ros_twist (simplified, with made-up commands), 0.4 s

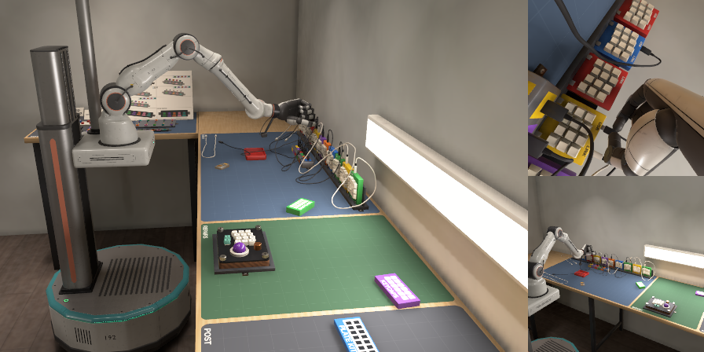R 929 103 135, 84 -52 -19, 53 85 0, 0, tips 26 54 156, 26 78 156, 9 65 89, -14 61 79, -31 60 72. Base. Camera 420 -1955 659, 12 93 -35, 99 -12 1

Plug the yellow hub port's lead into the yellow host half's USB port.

twist: {linear: {x: 0.002, y: 0.000, z: -0.010}, angular: {x: 0.00, y: 0.00, z: 0.00}}
gripper: {position: 0.000}
thumb: {thumb_x: 0.000, thumb_y: 0.000, thumb_z: 0.000}
index: {index_x: 0.000, index_y: 0.000, index_z: 0.000}
middle: {middle_x: 0.000, middle_y: 0.000, middle_z: 0.000}
ring: {ring_x: 0.000, ring_y: 0.000, ring_z: 0.000}
little: {little_x: 0.000, little_y: 0.000, little_z: 0.000}
cmd_vel: {linear: {x: 0.000, y: 0.000}, angular: {z: 0.000}}
